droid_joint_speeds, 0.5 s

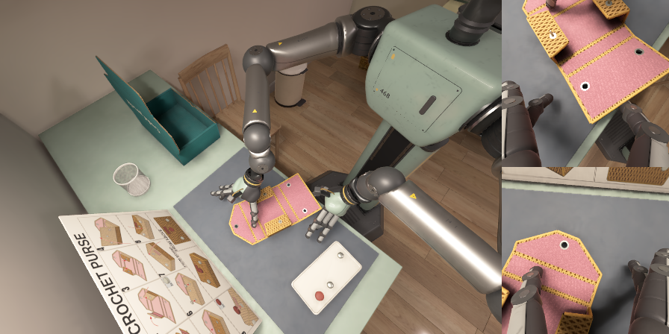R joints 83 23 -92 89 -66 -30 -144, 662 -55 37, 49 9 -87, 36 -93 11, 126, tips 0 -77 145, 23 101 131, 0 74 147, -23 101 131. L joints 84 42 -99 136 -67 -39 -135, 435 78 36, 42 -27 -86, -64 -76 -7, 100, tips 0 60 145, 23 -99 133, 0 -58 147, -23 -99 133. Torso joints 740. Base. Camera 715 236 801, -20 -47 -86, -87 48 -6

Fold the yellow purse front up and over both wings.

[0.00, 0.00, 0.00, 0.00, 0.00, 0.00, 0.00, 0.00, 0.000, 0.000, 0.000, 0.000, 0.000, 0.000, 0.000, 0.000, 0.000, 0.000, 0.000, 0.000, 0.15, -0.01, 0.11, -0.03, -0.11, 0.23, 0.07, 0.21, 0.000, 0.000, 0.000, 0.000, 0.000, 0.000, 0.000, 0.000, 0.000, 0.000, 0.000, 0.000, 0.000, 0.000, 0.000, 0.000]
